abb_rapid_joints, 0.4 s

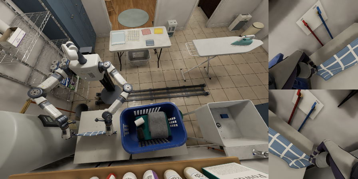R joints 106 28 -118 80 64 -47 68, 729 -146 1027, 14 0 -99, 99 1 14, 0, tips 15 38 125, 17 53 126, 6 45 63, -10 43 56, -22 41 51. L joints 78 40 -74 81 49 -63 46, 728 226 1028, 14 0 -99, -99 -1 -14, 0, tips 15 -39 125, 17 -54 126, 7 -45 63, -10 -43 56, -22 -41 51. Torso joints 720. Base. Camera 717 501 2010, -40 -1 -92, 7 100 -4
T_ROB_R: MoveAbsJ [105.5,27.9,-118.0,79.7,64.4,-46.9,68.3], vmax, fine, tool0;
T_ROB_R: g_MoveTo 0.0;
T_ROB_R: Set_thumb [15.3,38.3,125.4];
T_ROB_R: Set_index [16.7,52.7,126.0];
T_ROB_R: Set_middle [6.5,44.8,62.6];
T_ROB_R: Set_ring [-9.9,42.7,56.1];
T_ROB_R: Set_little [-21.8,41.5,51.0];
T_ROB_L: MoveAbsJ [78.5,39.7,-74.0,81.3,49.1,-63.3,45.6], vmax, fine, tool0;
T_ROB_L: g_MoveTo 0.0;
T_ROB_L: Set_thumb [15.5,-38.8,125.2];
T_ROB_L: Set_index [16.7,-53.7,126.3];
T_ROB_L: Set_middle [6.7,-45.0,62.7];
T_ROB_L: Set_ring [-9.9,-43.2,55.8];
T_ROB_L: Set_little [-21.7,-41.4,51.0];
Set_torso [719.5];
Set_base [0.0,0.0,0.0];

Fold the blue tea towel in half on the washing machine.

T_ROB_R: MoveAbsJ [105.2,29.8,-118.4,84.3,59.4,-47.1,73.5], vmax, fine, tool0;
T_ROB_R: Set_thumb [18.8,70.8,110.5];
T_ROB_R: Set_index [23.2,21.5,110.1];
T_ROB_R: Set_middle [6.5,44.8,62.5];
T_ROB_R: Set_ring [-10.0,42.9,56.0];
T_ROB_R: Set_little [-21.5,41.5,50.9];
T_ROB_L: MoveAbsJ [76.6,42.0,-74.0,85.9,46.4,-62.9,48.8], vmax, fine, tool0;
T_ROB_L: Set_thumb [18.1,-69.9,110.6];
T_ROB_L: Set_index [22.1,-22.4,110.4];
T_ROB_L: Set_middle [6.7,-45.0,62.6];
T_ROB_L: Set_ring [-10.0,-43.5,55.6];
T_ROB_L: Set_little [-21.0,-40.6,51.7];
